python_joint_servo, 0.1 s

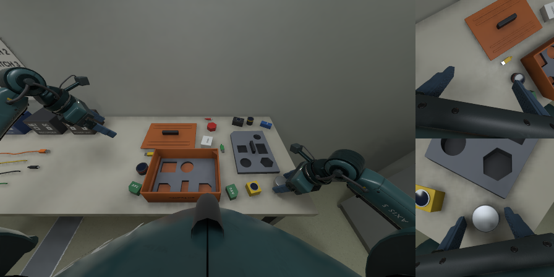R joints -8 57 -6 130 -121 79 -5, 348 -274 21, 25 25 -93, 67 -74 -2, 72. L joints 40 62 -21 97 -98 91 -25, 494 371 169, 30 -30 -90, -71 -71 0, 110. Torso joints 369. Base. Head 0 46. Camera 110 0 498, 70 0 -72, 0 -100 0
right.servo_j([-0.142, 1.003, -0.099, 2.271, -2.112, 1.384, -0.093])
right.gripper.move(0.072)
left.servo_j([0.706, 1.087, -0.369, 1.698, -1.715, 1.590, -0.431])
left.gripper.move(0.110)
torso.move(0.369)
base.move(0.000, 0.000, 0.000)
head.move(-0.001, 0.801)

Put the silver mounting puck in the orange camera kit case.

right.gripper.move(0.039)
head.move(0.001, 0.798)
